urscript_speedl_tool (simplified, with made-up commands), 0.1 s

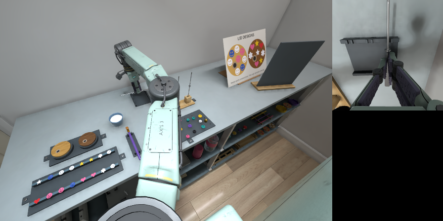R -169 490 662, 11 99 7, -40 -2 92, 2. Base. Head -28 45. Camera 524, 0 71 71, 100 0 0

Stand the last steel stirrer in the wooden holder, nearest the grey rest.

speedl(in_tool([-0.055, -0.140, -0.101, -0.36, 1.03, 1.09]), a=5)
rq_move(255)
set_base([0.000, 0.000, 0.00])
set_head([0.00, 0.00])
